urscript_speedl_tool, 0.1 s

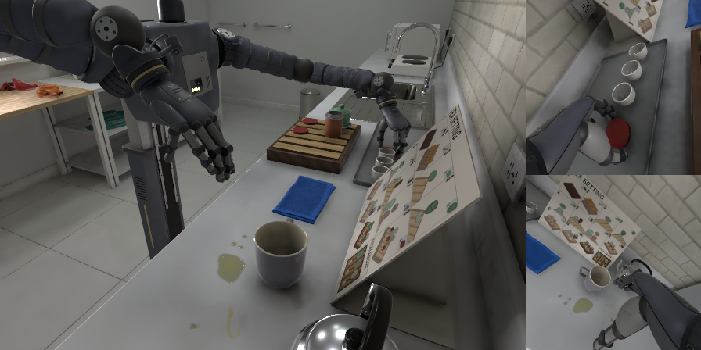R -108 240 481, 0 100 0, 92 0 -40, 96, tips 15 -12 123, 21 106 124, 4 106 125, -13 107 122, -28 104 102. L 428 444 1003, 0 100 0, -35 0 94, 57, tips 15 -10 125, 24 -83 126, 6 -82 126, -10 -41 66, -22 -39 60. Base. Camera 1364, 0 48 88, 100 0 0

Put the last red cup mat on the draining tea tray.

speedl(in_tool([0.000, 0.000, 0.000, 0.00, 0.00, 0.00]), a=5) # right
rq_move(0) # right
set_thumb([0.000, 0.000, 0.000]) # right
set_index([0.000, 0.000, 0.000]) # right
set_middle([0.000, 0.000, 0.000]) # right
set_ring([0.000, 0.000, 0.000]) # right
set_little([0.000, 0.000, 0.000]) # right
speedl(in_tool([0.002, 0.000, 0.004, 0.00, 0.00, 0.00]), a=5) # left
rq_move(128) # left
set_thumb([0.000, 0.030, 0.000]) # left
set_index([0.000, 0.000, 0.000]) # left
set_middle([0.000, -0.016, 0.001]) # left
set_ring([0.000, 0.000, 0.000]) # left
set_little([0.000, 0.000, 0.000]) # left
set_base([0.000, 0.000, 0.00])
